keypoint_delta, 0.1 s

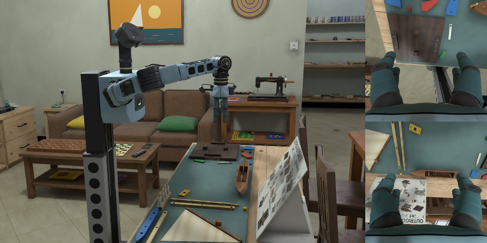R 153 344 1555, 0 100 0, 14 0 99, 112, tips 19 -66 131, 19 66 131, -19 66 131, -19 -66 131. L 193 401 2034, 0 100 0, -14 0 -99, 112, tips 19 66 131, 19 -66 131, -19 -66 131, -19 66 131. Base. Camera 687, 0 23 97, 100 2 0

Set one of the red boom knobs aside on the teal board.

R500499502 L500500502500500499500500499 B520538475
